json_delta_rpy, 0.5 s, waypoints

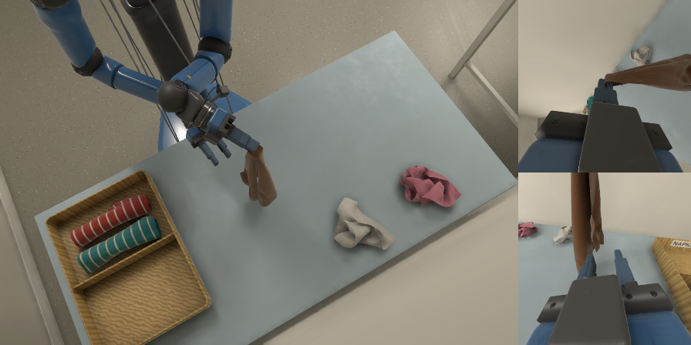R 483 -46 185, 98 12 -17, 16 -96 24, 36. L 583 23 408, 78 51 -37, -31 -20 -93, 2. Base. Camera 932 -107 1318, -29 12 -95, 49 87 -4

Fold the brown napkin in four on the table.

{"right": {"position": {"x": 16.7, "y": 14.8, "z": -12.6}, "rotation": {"roll": -3.1, "pitch": -0.5, "yaw": -1.1}}, "left": {"position": {"x": 7.9, "y": -3.0, "z": 0.4}, "rotation": {"roll": -0.3, "pitch": 0.0, "yaw": 8.5}, "grip": 0.00}}
